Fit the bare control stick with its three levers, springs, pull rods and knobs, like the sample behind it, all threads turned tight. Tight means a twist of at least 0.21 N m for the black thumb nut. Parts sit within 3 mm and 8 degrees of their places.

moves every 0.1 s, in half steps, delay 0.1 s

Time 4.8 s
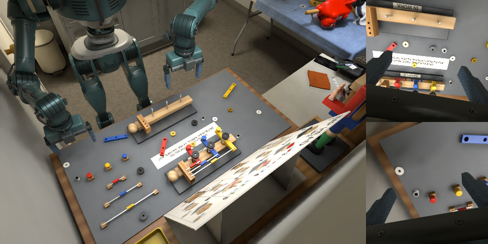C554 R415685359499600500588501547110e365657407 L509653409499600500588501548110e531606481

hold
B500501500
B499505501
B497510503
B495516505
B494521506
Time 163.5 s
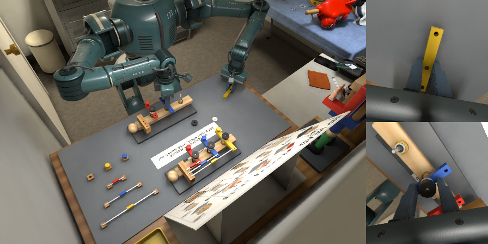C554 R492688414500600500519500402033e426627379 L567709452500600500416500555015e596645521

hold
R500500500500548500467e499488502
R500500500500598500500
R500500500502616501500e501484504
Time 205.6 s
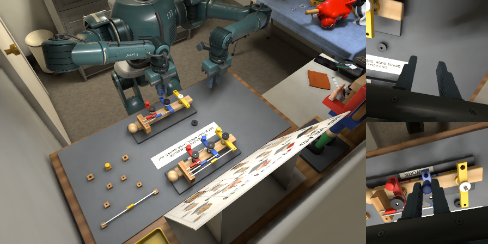C554 R487682421500600500583500556016e424607386 L541675428500600500582500557033e588633486

R497510503
R498510501
R498512501
R499512502
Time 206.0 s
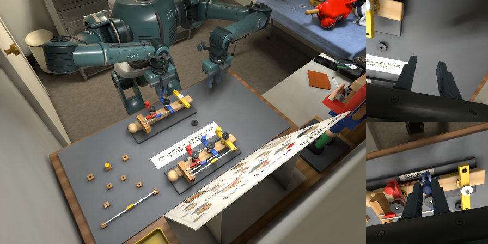C554 R487684422500600500583500556016e425608385 L541675428500600500582500557033e588633486

R500512500
R500512500
R500512500
R500510500
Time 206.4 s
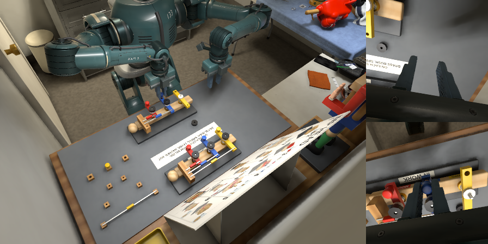C554 R487686422500600500583500556016e426609385 L541675428500600500582500557033e588633486

R500512500
R500512500
hold
hold
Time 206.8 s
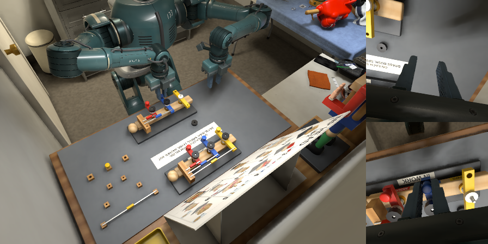C554 R487689422500600500583500556016e426610384 L541675428500600500582500557033e588633486

hold
R500500500500500500523 L500500500500500500508
hold
hold
hold
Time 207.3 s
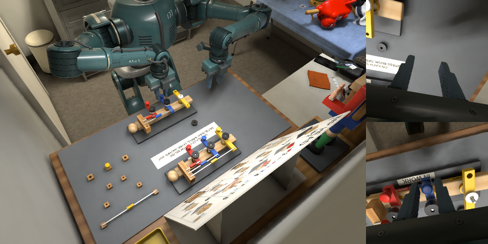C554 R487689422500600500583500556030e426610384 L541675428500600500582500557041e588633486

hold
hold
R500488500e494488505
R500468500
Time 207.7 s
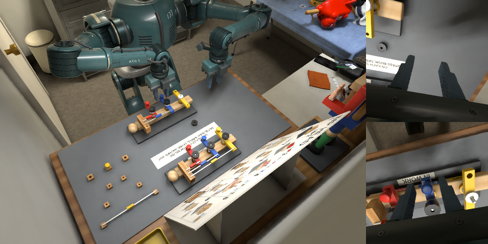C554 R486689422500600500583500556039e426610384 L541675428500600500582500557041e588633486

R497456482 L493504489500480500500
R491456447 L479510471500444500500
R485470418 L470514455500414500500
R482484401 L468516453500400500500
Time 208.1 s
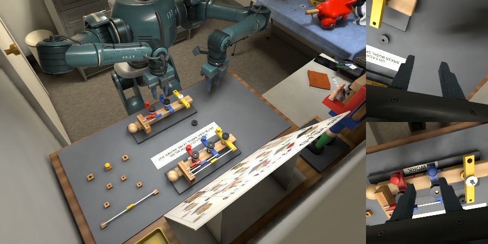C554 R485680415500600500583500556039e420608385 L538677425500600500564500577041e586633483

R479496396500500500500 L471516458498396499500e472490460
R480500394 L472514460498396499500
R480504394e462520501 L472512460498394499500
R482510394e473518500 L472514460499394502500
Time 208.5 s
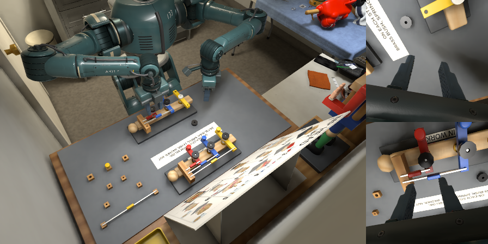C554 R482679396500600500583500556039e408614385 L533679416500600500503500600041e580632474

R481516396e484520497 L472516462498396501500
R480522398e489522495 L470516460498396499500
R480524398e495520494 L470524460500396500500
R481524396 L472534460500396500500
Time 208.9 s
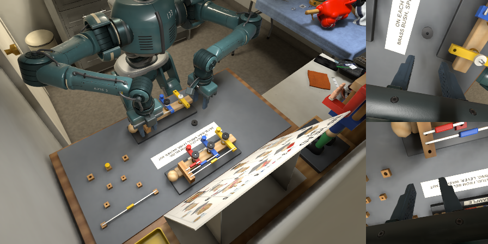C554 R477683371500600501583500556039e404618384 L526683407500600500426500567041e573632467

R483524397498498499500 L479552471498418499500
R482524399 L489570486498460499500
R482524399 L497574497
R482524399 L500560500
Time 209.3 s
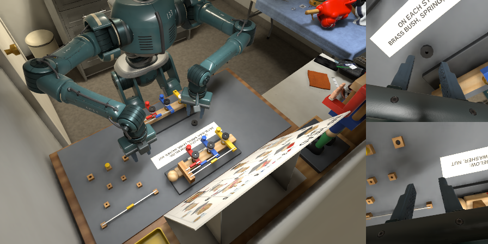C554 R472688349500600501582500557039e405623382 L522696402500600501403500526041e568636461

R482524399e541516487 L500538500
R483522397e552520486
R486522400e560528487 L502502501
R488526409e570532488 L502500501
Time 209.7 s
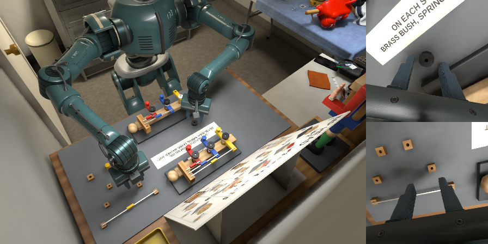C554 R468693327500600501582500557039e414627379 L522703402500600500404500526041e568641461

R489528426
R492530450
R498526472
hold
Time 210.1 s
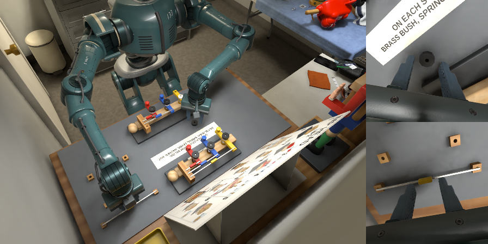C554 R465699313500600501582500557039e427635378 L522703402500600500404500527041e568641461

R503504497
hold
hold
R500508500 L500512500
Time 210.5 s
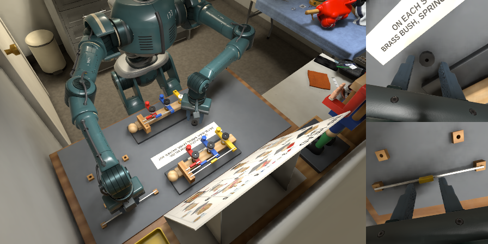C554 R466700312500600500582500557039e429637378 L522703402500600500404500527041e568641461

R498516499 L500524500
R499522498500502500500 L500528500
R501520498 L500524500
R502516501 L500518500
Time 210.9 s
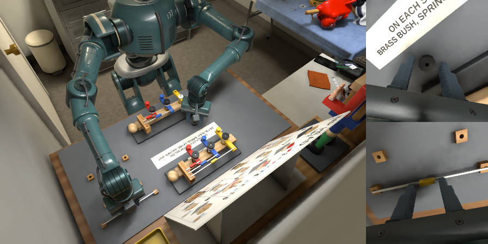C554 R465704312500600500583500556039e430638378 L523707402500600500404500526041e568643461

R500510500 L500512500
L500506500
hold
L500504500
L500504500500498500500
hold
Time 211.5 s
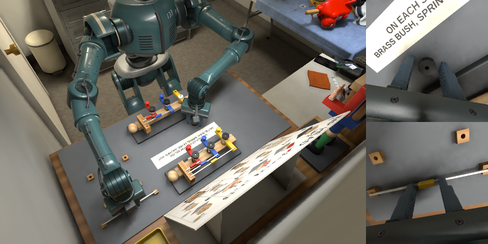C554 R465705312500600500583500556039e430639377 L523709402500600500404500527041e568644461

L500504500500500500500
R500504500500500500461 L500504500500500500460
hold
hold
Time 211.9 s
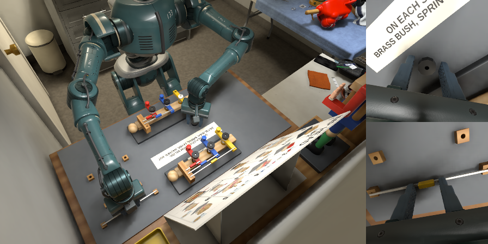C554 R465705312500600500583500556039e430639377 L523709402500600500403500526041e568644461

hold
hold
hold
L501500498
R500502500 L502482499
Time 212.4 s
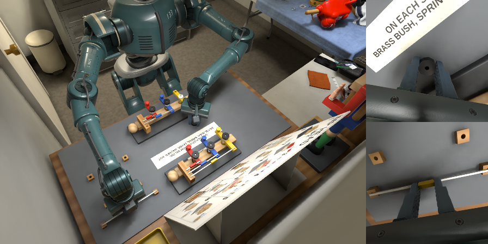C554 R465705312500600500583500556025e430639377 L522709402500600500403500526025e568644461

L502458499500494500500
L499432502500462500500
L497418503500424500500
L494418505500404500500
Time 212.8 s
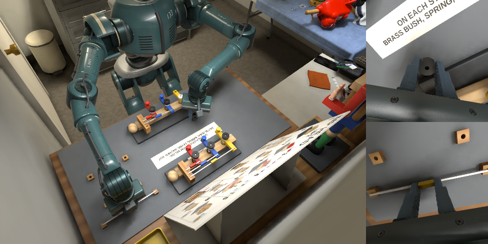C554 R465705312500600500583500556025e430639377 L522701402500600500401500515025e569640461

L491424510500398500500
L483434522500394500500e498452506
L474448532500394500500e500456508
L464464544500394500500e498460508
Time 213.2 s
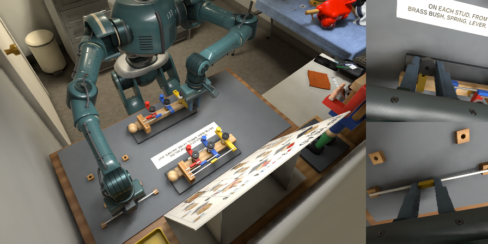C554 R465705312500600500583500556025e430639377 L519683405500600499423499436025e569631463

L457480552502396501500e496470505
L452490557502396501500
L452496557500402500500
L460500549500424500500
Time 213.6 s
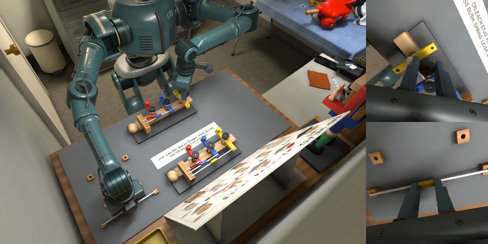C554 R465705312500600500583500556025e430639377 L510679416500600500487500401025e568623464

L473500536500448500500
L484500518502474501500
hold
hold
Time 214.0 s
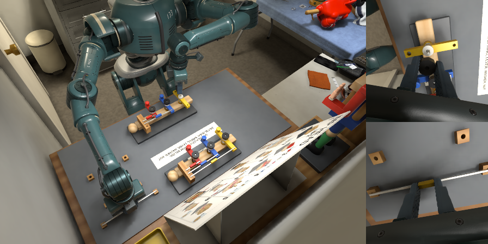C554 R465705312500600500583500556025e430639377 L505679423500600500519500402025e567620464

hold
L506510500
L510520501
L510524501
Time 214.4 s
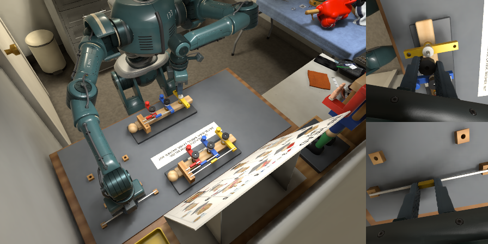C554 R465705312500600500583500557025e430639377 L505680423500600501519501402025e567620464

L506520500
L504518499
L502518501
L500520500
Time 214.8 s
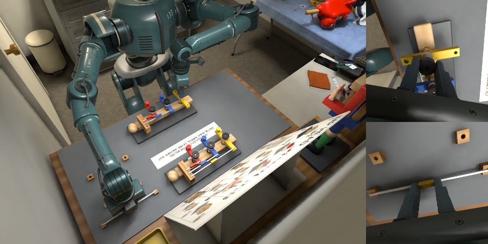C554 R465705312500600500583500557025e430639377 L507684423500600501519501402025e569623465

L500520500
L500512500
L498504499499500502500
hold
hold
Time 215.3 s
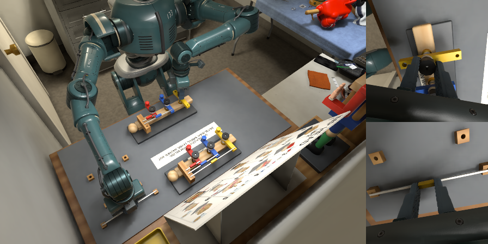C554 R465705312500600500583500557025e430639377 L507687423500600500519500402025e569624464

L500504500500548500500
L500504500500596500500
L500504500500616500500
L500504500500620500500
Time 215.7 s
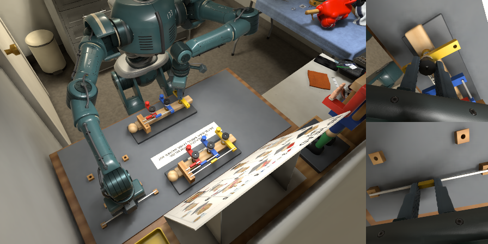C554 R465705312500600500583500557025e430639377 L507687423500600500476500403025e569626464

L500504500502620501500
L500504500502618501500
L500504500500618500500
L500504500502620501500
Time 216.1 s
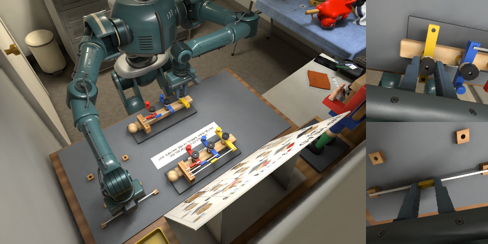C554 R465705312500600500583500557025e430639377 L507687423500600500410500456025e570629464

L500504500502620501500
L500504500500620500500
L498504499501620498500
L498504499501620498500
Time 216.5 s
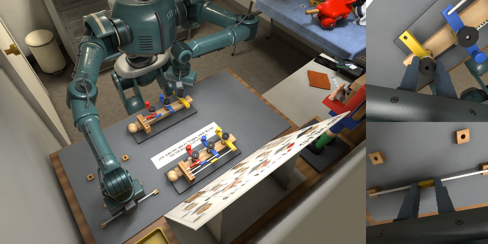C554 R465705312500600500583500557025e430639377 L507687423500600500405500530025e571632464

L499504498500620500500
L499504498502622501500
L499504498501620498500
L499504498501620498500
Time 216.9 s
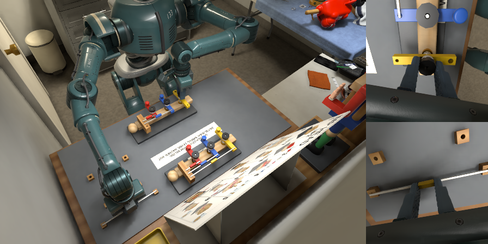C554 R465705312500600500583500557025e430639377 L507687423500600500472500596025e571635464

L499504498500620500500
L499504498500618500500
L498504499501620498500
L498504499502622499500
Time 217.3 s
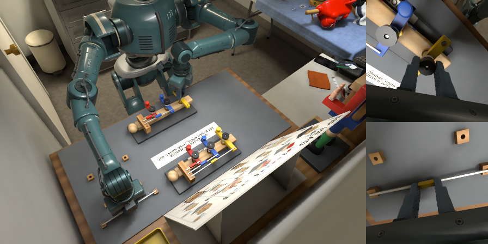C554 R465705312500600500583500557025e430639377 L507687423500600500555500584025e571636463

L498504499502620499500
L498504499502620501500
L498502499502620501500
L498502499502620499500
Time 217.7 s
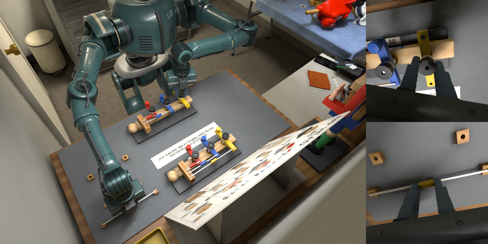C554 R465705312500600500583500557025e430639377 L507688423500600500599500512025e571638463

L498502499501620498500
L498502499501610498500
L498502499501570498500
L498502499501528498500
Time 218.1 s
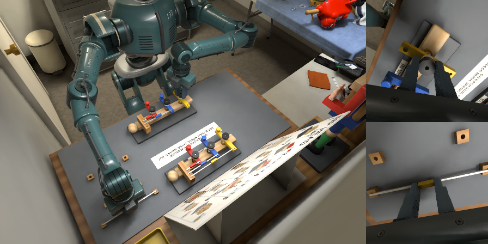C554 R465705312500600500583500557025e430639377 L507688423500600500577500436025e571639463

hold
hold
L500500500500500500500
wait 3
L498502499500450500510
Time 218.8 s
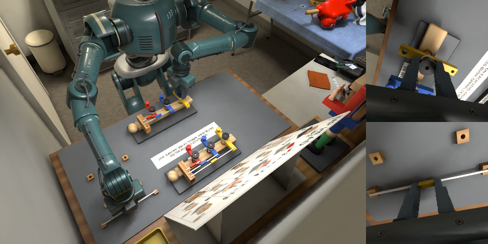C554 R465705312500600500583500556025e430639377 L507688423500600500573500432025e571639463

L499502498500402500508
L501502498500382500500
L500500500500382500500
L500500500500382500500
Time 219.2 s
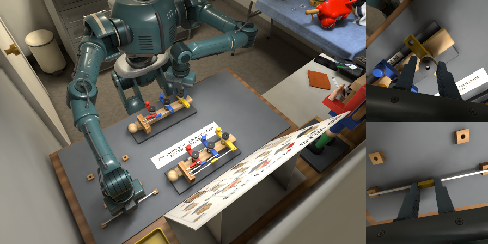C554 R465705312500600500583500556025e430639377 L507688423500600500598500482033e570639463

L500500500498380499500
L500500500498382499500
L500500500499382502500
L500500500499382502500
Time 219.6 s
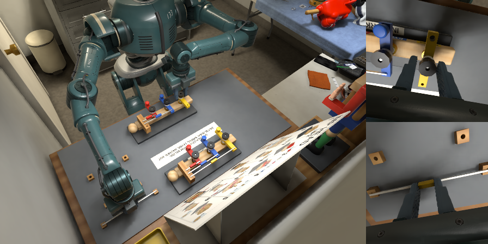C554 R465705312500600500583500556025e430639377 L507688423501600500578500563033e570638463

L500500500500382500500
L500500500500380500500
L501500498500382500500e501484502
L501500498500382500500
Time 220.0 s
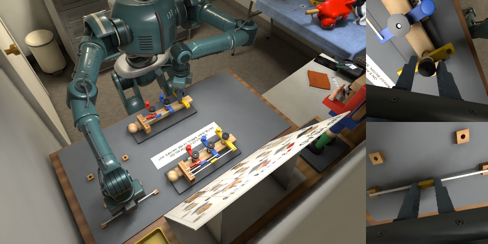C554 R465705312500600500583500556025e430639377 L507688423500600500502500600033e570637463

L500500500498382499500
L500500500498382499500
L500500500500382500500
L500502500499380502500
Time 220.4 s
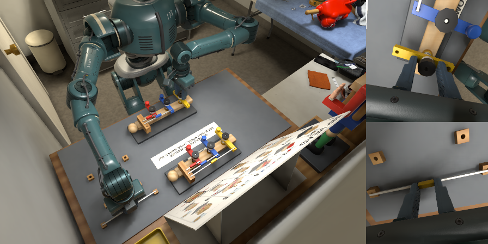C554 R465705312500600500583500556025e430639377 L507688423500600500425500566033e570634463

L500502500498382499500
L500500500498382499500
L498498499500380500500
L500500500500382500500
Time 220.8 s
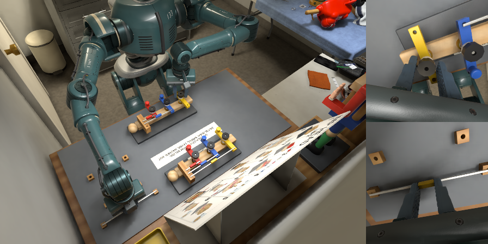C554 R465705312500600500583500556025e430639377 L507688423500600500400500496033e570633464

L500502500500382500500
L500500500499382502500
L500500500500380500500
L500500500500382500500
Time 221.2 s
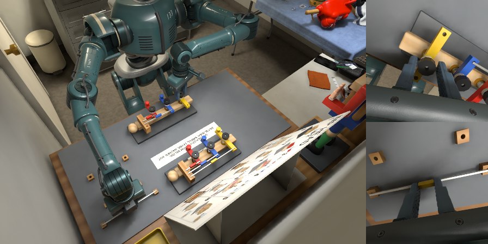C554 R465705312500600500583500556025e430639377 L507688423500600500448500415033e570631464

L500500500498390499500
L500500500500430500500
L500500500500474500500
L501500498500496500500
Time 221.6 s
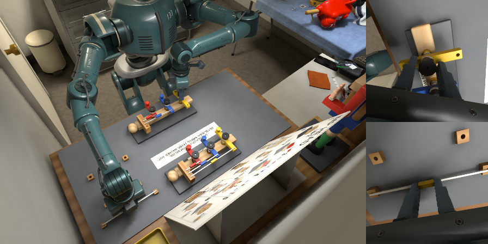C554 R465705312500600500583500556025e430639377 L507688423500600500515500401033e570628464

hold
L500500500500508500467
L500500500500550500500
L500500500500592500500
